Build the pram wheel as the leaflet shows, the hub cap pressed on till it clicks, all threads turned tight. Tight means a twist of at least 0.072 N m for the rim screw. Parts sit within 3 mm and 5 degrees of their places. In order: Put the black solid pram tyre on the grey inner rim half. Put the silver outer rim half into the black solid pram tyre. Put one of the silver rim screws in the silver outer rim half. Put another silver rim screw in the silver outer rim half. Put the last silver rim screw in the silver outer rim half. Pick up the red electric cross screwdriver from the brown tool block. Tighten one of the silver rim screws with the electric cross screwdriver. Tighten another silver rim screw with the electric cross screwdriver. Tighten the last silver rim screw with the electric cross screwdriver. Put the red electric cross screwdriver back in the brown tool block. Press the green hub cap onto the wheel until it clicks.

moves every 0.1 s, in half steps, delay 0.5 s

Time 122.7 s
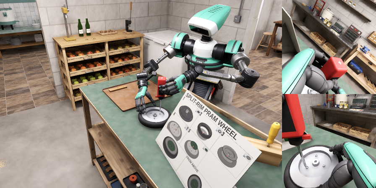C529 R514667501545577456444486418096t517488622i521606624m504606625r488607622l472604602e520650625 L528627494407534515516500599036t516480624i521430626m504430625r488430622l473432609e658627521

hold
hold
Rr497493501
hold
hold
hold
hold
Rr497494502 Lt502459484r500506498l500501500
hold
hold
Rr497494502
hold
hold
Rr497494502
hold
hold
Rr497494502 Lt501459484
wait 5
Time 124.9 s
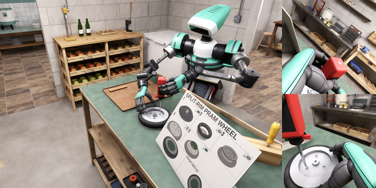C529 R514667501545577456444486418096t517488622i521606624m504606625r487607622l472604602e520650625 L528627494407534515516500599036t516480624i521430626m504430625r488430622l472432609e658627521

Rr497495502
hold
hold
Rr497495501
hold
hold
hold
hold
hold
hold
hold
Rr497495501
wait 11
Lt500459484
hold
hold
Rr497495502
hold
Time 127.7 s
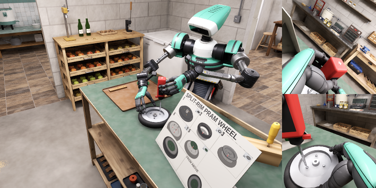C529 R514667501545577456444486418096t517488622i521606624m504606625r487607621l472604602e520650625 L528627494407534515516500599036t515480624i521430626m504430625r488429622l472432609e658627521

hold
hold
hold
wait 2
Lt503459484r501506499l500502500
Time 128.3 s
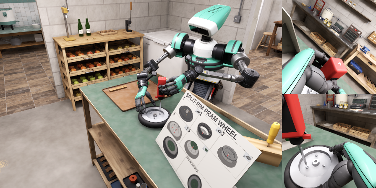C529 R514667501545577456444486418096t517488622i521606624m504606625r487607622l472604602e520650625 L528627494407534515516500599036t514480624i521430625m504429625r488429622l472432609e658627521

hold
Rr497496501
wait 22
Lt504459485l501503500
hold
hold
hold
hold
hold
hold
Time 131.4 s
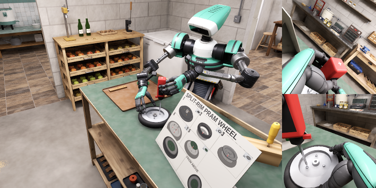C529 R514667501545577456444486418096t517488622i521606624m504606625r487607622l472604602e520650625 L528627494407534515516500599036t515480624i521430626m504430625r488429622l472432609e658627521

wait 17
Rr497496501
Lt502459484r500506498l502502499
hold
hold
Ll501501500
hold
hold
hold
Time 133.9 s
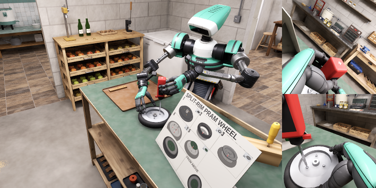C529 R514667501545577456444486418096t517488622i521606624m504606625r487607621l472604602e520650625 L528627494407534515516500599036t515481624i521430626m504430625r488430622l473433609e658627521

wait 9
Lt501459485l500501500
hold
hold
hold
hold
hold
hold
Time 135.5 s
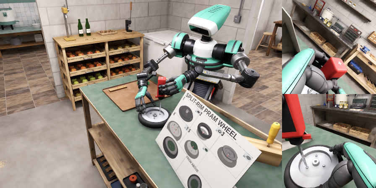C529 R514667501545577456444486418096t517488622i521606624m504606625r487607621l472604602e520650625 L528627494407534515516500599036t515481624i521430625m504430625r488429622l472432609e658627521

hold
Rr497495502
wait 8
Rr497495501
hold
hold
hold
hold
hold
hold
hold
Rt495505501
hold
hold
hold
Rt495505500
Rr497496501
hold
hold
hold
Rt496504501
hold
hold
